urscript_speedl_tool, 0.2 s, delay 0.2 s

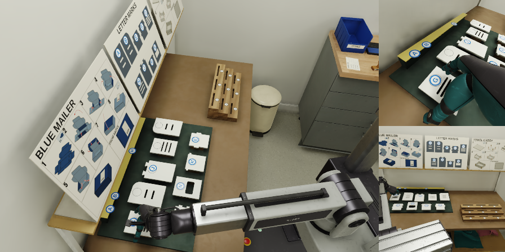R -166 1061 448, -41 90 -16, -4 16 99, 93, tips 15 -10 122, 24 104 119, 7 105 123, -8 32 78, -18 32 70. Base. Camera 1139, 2 75 67, 100 -3 0

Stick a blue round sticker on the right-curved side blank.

speedl(in_tool([-0.018, 0.153, -0.024, 0.03, -0.05, -0.03]), a=5)
rq_move(0)
set_thumb([0.000, 0.000, 0.000])
set_index([0.000, 0.000, 0.000])
set_middle([0.000, 0.000, 0.000])
set_ring([0.000, 0.000, 0.000])
set_little([0.000, 0.000, 0.000])
set_base([0.000, 0.000, 0.00])
